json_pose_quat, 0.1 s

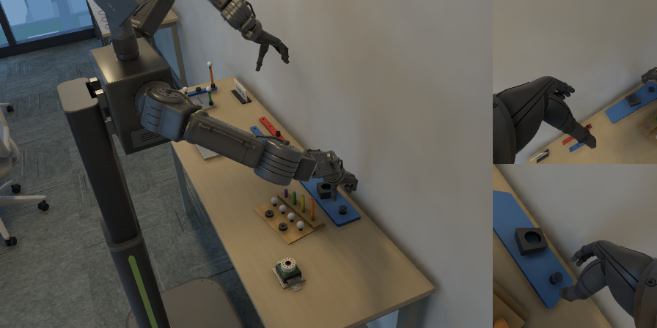R 567 -269 99, -1 1 -100, 96 26 -1, 52, tips 13 7 105, 20 72 105, 5 72 105, -8 34 55, -18 33 50. L 475 -15 481, 0 0 -100, -100 0 0, 81, tips 13 10 103, 18 -89 104, 3 -90 105, -11 -90 102, -24 -88 86. Base. Camera -116 -1227 1079, 29 76 -58, 90 -42 -9
{"right": {"position": [0.567, -0.269, 0.099], "rotation": [0.007, -0.607, -0.794, -0.001], "gripper": 0.052, "thumb": [0.013, 0.007, 0.105], "index": [0.020, 0.072, 0.105], "middle": [0.005, 0.072, 0.105], "ring": [-0.008, 0.034, 0.055], "little": [-0.018, 0.033, 0.050]}, "left": {"position": [0.475, -0.015, 0.481], "rotation": [0.000, 0.707, -0.707, -0.002], "gripper": 0.081, "thumb": [0.013, 0.010, 0.103], "index": [0.018, -0.089, 0.104], "middle": [0.003, -0.090, 0.105], "ring": [-0.011, -0.090, 0.102], "little": [-0.024, -0.088, 0.086]}, "base": [0.000, 0.000, 0.000]}

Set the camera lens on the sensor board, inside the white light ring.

{"right": {"position": [0.575, -0.265, 0.075], "rotation": [0.001, -0.661, -0.750, 0.001], "gripper": 0.053, "thumb": [0.013, 0.006, 0.105], "index": [0.020, 0.071, 0.105]}, "left": {"position": [0.474, -0.015, 0.482], "rotation": [0.000, 0.707, -0.707, -0.001]}}
